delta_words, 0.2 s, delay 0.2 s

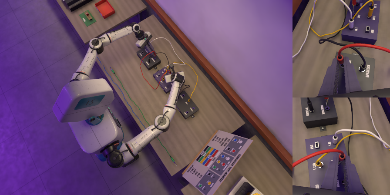R 95 1347 611, -12 85 52, 97 0 23, 13. L -27 1349 791, 48 80 -36, -59 0 -80, 12. Base. Camera 1459, -6 95 31, 100 6 0

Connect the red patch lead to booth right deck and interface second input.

R left 4 down 6 tipnear 3 tipright 1 close 13 L down 4 near 1 tipaway 0 close 12 B500500500
